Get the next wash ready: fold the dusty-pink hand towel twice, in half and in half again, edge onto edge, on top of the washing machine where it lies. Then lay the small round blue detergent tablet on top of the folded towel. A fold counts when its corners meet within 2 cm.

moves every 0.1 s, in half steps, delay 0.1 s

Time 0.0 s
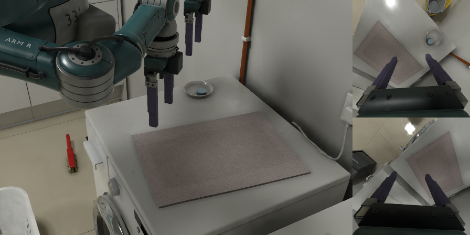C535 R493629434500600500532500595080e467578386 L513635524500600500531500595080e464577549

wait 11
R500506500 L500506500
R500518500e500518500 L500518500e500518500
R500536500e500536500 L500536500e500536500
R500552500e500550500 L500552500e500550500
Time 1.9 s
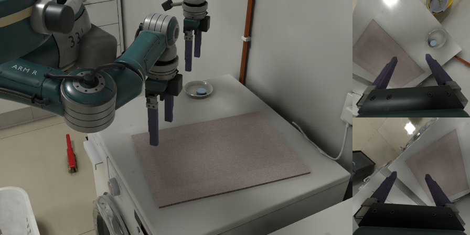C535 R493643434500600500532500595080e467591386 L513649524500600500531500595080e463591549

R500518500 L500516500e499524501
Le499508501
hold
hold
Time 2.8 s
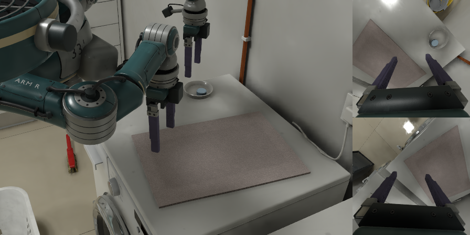C535 R495646435503600502536497593080e467595386 L513652523500600500535500594080e464593549

R575536521524548470500 L512538462499548499500
R576538522529548470500 L513540461497550497500
R576538522531546471500 L510542461497550497500
R576542522535546472500 L512544462497548497500
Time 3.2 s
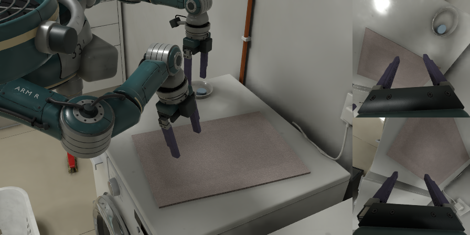C535 R511655440527595516562470572066e464603384 L516661515501600498567501574066e468601545

R578544521537546474500 L512548462499548499500
R576552520540544476500 L512554462499548499500
R575558521541542478500 L511562464497548497500
R571562520540538479500 L509566465498544496500
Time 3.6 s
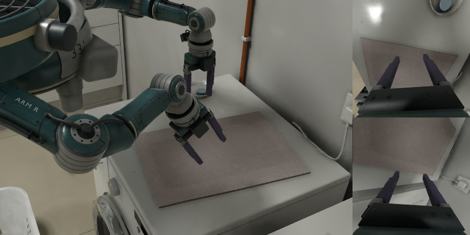C535 R526665444547584528573445540066e460613386 L518671507501600496587501549066e471610539

R559560518536530484500 L508564470498538496500
R540546512526520489500 L506548478500526497500
R522526506 L504526490499514499500
R506508502504504496500
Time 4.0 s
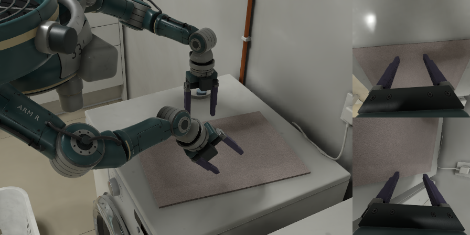C535 R534674446558574534573434518066e457619391 L519681503501600495595500531066e472615535

R501500501
hold
E499502
E491517
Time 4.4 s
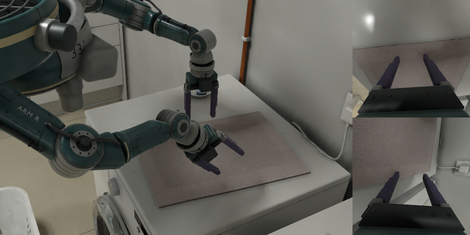C535 R535674446559573534572433518066e457619391 L519681503502600495595500530066e471615535

E475546
E456580
E439611
E429629
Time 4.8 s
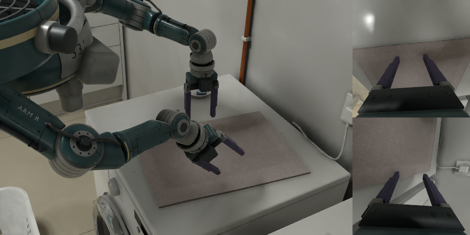C535 R535674446559573534572433518066e457619391 L519681503502600495595500531066e471615535

E427632
E434620
E449594
E469557
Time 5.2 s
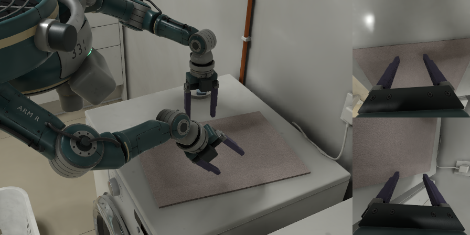C535 R535674446559573534572433518066e457619391 L519681503502600495595500531066e471615535

hold
hold
hold
hold
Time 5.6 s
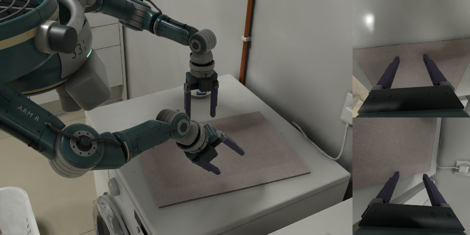C535 R535674446559573534572433518066e457619391 L519681503502600495595500531066e471615535

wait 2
R502524499504496507500 L504522501
R505544497507494514500 L508540502500498500500
R507546496505496512500 L506544501
R504534499 L502532500
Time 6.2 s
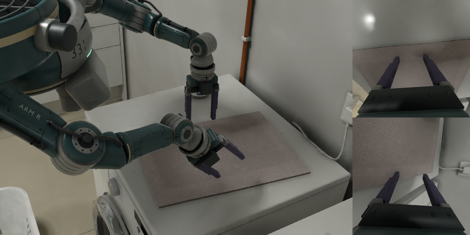C535 R535679446554575537576437518066e458618395 L520686503501600495595500531066e472617533

R500520500 L500518500
hold
hold
R500500500
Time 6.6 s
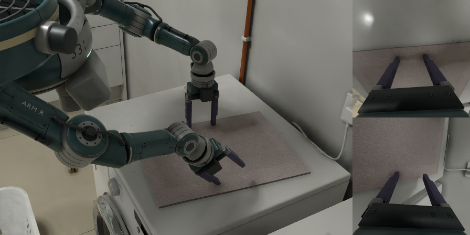C535 R536683446553576538576438518066e458619397 L520689503502600495595500531066e471618532

hold
L500502500
R502502500 L500504500
R501504502 L500506500
R503504503 L500506500
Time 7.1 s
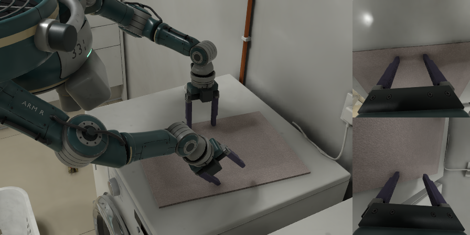C535 R536683446553576538576438518066e458619398 L520690503502600495595500532066e471618532

L500506500
R504502501 L500506498
R501502502
hold
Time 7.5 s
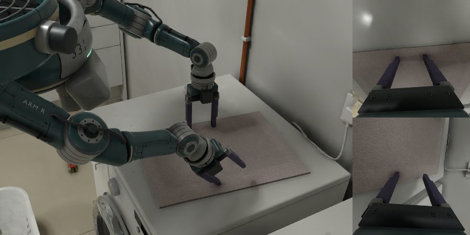C535 R536684447553576538576438517066e459618399 L520691503502600495595500531066e472619532

R500502500 L498502500
hold
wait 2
R500502500 L500504500
hold
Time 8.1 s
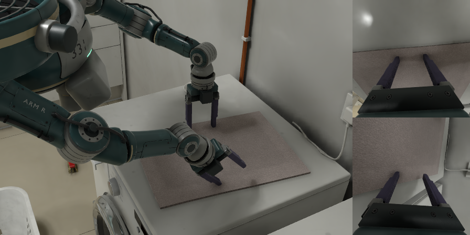C535 R536684447553576538576438518066e459618399 L520691503502600495595500532066e471619532

R502502500
R502502500 L498504500
hold
R500502500
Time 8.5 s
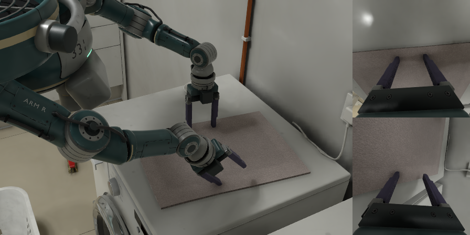C535 R537684447553576538576438517066e459618400 L520691503502600495595500531066e471619532

hold
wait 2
R500504500 L500506500
hold
hold
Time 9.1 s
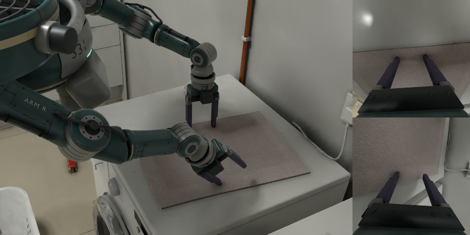C535 R537684447553576538576438518065e459618401 L520691503502600495595500531066e472619532

hold
hold
L498504500
R500504500
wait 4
R485506501499504506500 L494506499500504500500
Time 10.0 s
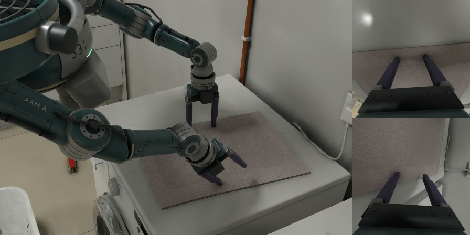C535 R537684447553576538576438518065e459618401 L520691503502600495595500531066e471619532

R474508498495508511500 L490506500500510500500
R456510496494512517500 L483506502502516500500
R444512493493516523500 L479506503502520500500
R438514493494518527500 L477506503500522502500
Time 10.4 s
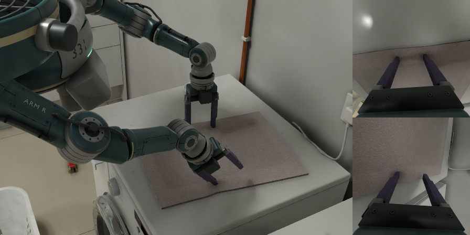C535 R532685446549581533582445515065e458619397 L519691503502600495597499525066e471618533

R436516493493518531500 L475506502500522502500
R435516495494518534500 L475506502500522500500
R435516495496518534500 L475506502502522500500
R437516497498518534500 L475506500501522502500
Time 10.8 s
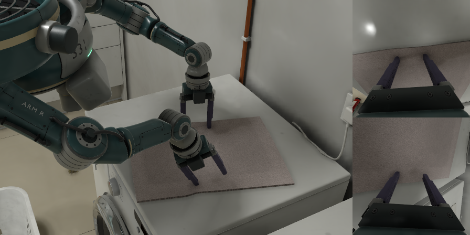C535 R520687445535591524593463506065e458619396 L515691504501600495599499510066e469617536

R441516498498518534500 L477506501500522502500
R445518499500516535500 L478506499500520502500
R447518498500514535500 L480506499500518502500
R453516497501512531500 L482506498500516500500
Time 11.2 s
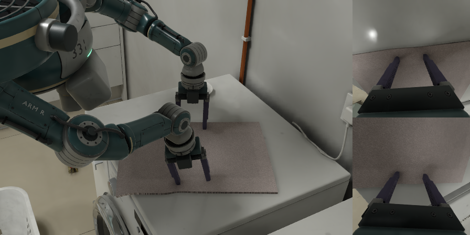C535 R510689445516596521599484495065e458619399 L512691503500600495600500497066e468615537

R459514499500508527500 L484506498500512500500
R473510500500506516500
L492506500501504502500
hold
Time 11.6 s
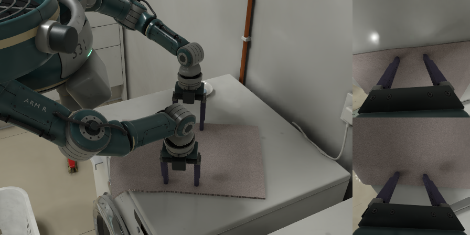C535 R504691445503598521599499490066e459618401 L511691503500600495600499490066e468615538

hold
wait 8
R496506499
R496508501
hold
